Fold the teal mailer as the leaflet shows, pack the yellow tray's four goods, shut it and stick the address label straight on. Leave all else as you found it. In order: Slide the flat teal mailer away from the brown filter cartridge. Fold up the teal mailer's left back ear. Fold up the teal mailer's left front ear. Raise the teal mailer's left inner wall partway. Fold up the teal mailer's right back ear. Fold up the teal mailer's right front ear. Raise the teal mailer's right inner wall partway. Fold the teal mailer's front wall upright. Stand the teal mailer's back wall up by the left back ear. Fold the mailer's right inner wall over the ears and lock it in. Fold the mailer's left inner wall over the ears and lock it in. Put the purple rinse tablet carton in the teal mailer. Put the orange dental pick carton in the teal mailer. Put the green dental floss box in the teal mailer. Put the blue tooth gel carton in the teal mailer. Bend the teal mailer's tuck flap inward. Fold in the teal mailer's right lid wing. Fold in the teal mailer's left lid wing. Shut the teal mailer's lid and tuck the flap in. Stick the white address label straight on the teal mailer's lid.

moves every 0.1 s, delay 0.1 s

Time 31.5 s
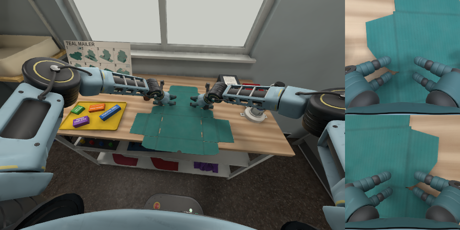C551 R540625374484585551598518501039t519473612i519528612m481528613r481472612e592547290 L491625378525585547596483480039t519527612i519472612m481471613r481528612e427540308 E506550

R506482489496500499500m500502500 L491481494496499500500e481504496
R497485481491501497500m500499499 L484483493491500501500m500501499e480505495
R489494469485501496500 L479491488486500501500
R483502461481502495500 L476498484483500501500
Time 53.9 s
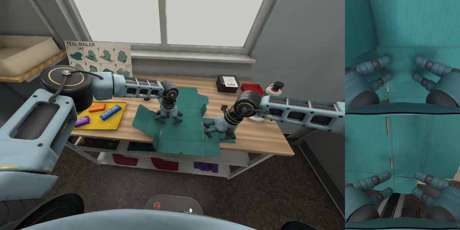C550 R549619313479598503597521492039t519473612i519528612m481528612r481473612e618543265 L495629346500600500600500491039t519528612i519472612m481473612r481527612e434546311 E506550

R506529460
R499534477e504518495
R492534490e498518508
R483523498e491510519
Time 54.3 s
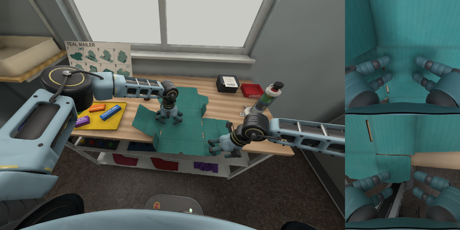C550 R551630300479598502597521492039t519473612i519528612m481528612r481473612e621548261 L495629346500600500600500491039t519528612i519472612m481473612r481527612e434546311 E506550

R478507502e487503523
R479493502t500495505
R482479503t500492506 Lr500507504
R481469504t500492506i500496497
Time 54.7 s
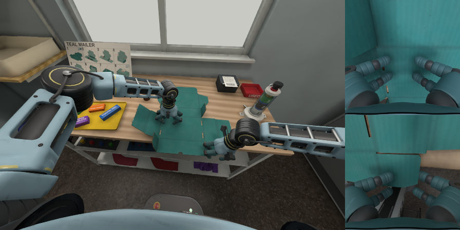C550 R545630301478597503597522492039t518475610i519530614m481528612r481473612e618548266 L495629347499600500600501491039t519528612i519472612m481472612r481527612e433546311 E506550

R480466503t500497501i500497497
R474470502t500501499
R469476503i500498498 Lm500493503
R463485504
